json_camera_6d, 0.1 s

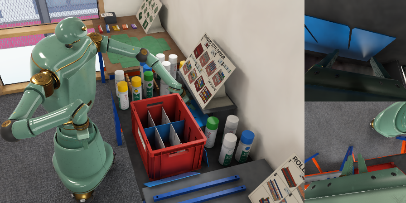R -302 195 1269, -1 77 64, -30 -61 73, 16. L 261 14 1915, 57 50 65, -30 -62 73, 96. Base. Camera 1264, 1 -77 -64
{"right": {"position": [-0.302, 0.195, 1.269], "rotation": [-0.955, 0.184, -0.235, -0.298, -0.610, 0.734], "gripper": 0.016}, "left": {"position": [0.261, 0.014, 1.915], "rotation": [-0.769, 0.607, 0.201, -0.296, -0.617, 0.729], "gripper": 0.096}, "base": [0.000, 0.000, 0.000]}

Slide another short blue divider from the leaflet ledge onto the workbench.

{"right": {"position": [-0.301, 0.196, 1.269], "rotation": [-0.955, 0.184, -0.235, -0.298, -0.610, 0.735], "gripper": 0.016}, "left": {"position": [0.263, 0.019, 1.915], "rotation": [-0.762, 0.615, 0.205, -0.296, -0.612, 0.733], "gripper": 0.096}, "base": [0.000, 0.000, 0.000]}
